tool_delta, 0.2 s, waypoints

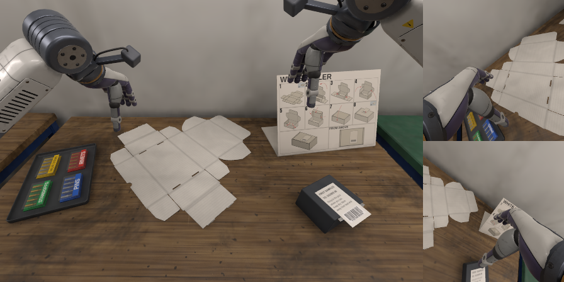R 200 200 421, 0 100 0, 0 0 100, 96, tips 15 -12 123, 21 106 124, 4 106 125, -13 107 122, -28 104 102. L -223 282 448, 0 100 0, 0 0 -100, 96, tips 15 12 123, 21 -106 124, 4 -106 125, -13 -107 122, -28 -104 102. Base. Head 0 40. Camera 553, 0 64 77, 100 0 0

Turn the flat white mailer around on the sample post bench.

R497499500500500500500 L502501499500500500500 B501541498
